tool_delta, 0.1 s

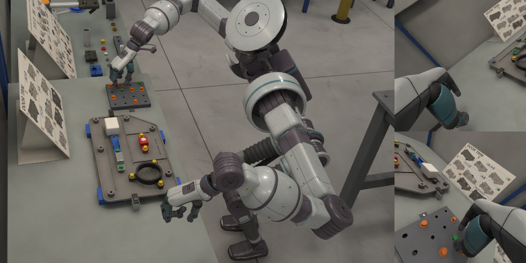R -219 1284 1846, 0 100 0, -80 0 -60, 13, tips 22 34 153, 23 82 154, 9 54 93. L 61 1154 970, -1 100 1, 99 1 12, 29, tips 22 -24 153, 22 -93 155, 9 -54 92. Base. Camera 1348, 6 64 77, 100 -10 0

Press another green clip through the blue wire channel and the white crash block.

R500500501500500500499t500499500i500500500m500500500 L500500500t500500500i500500499m500500500 B500500500
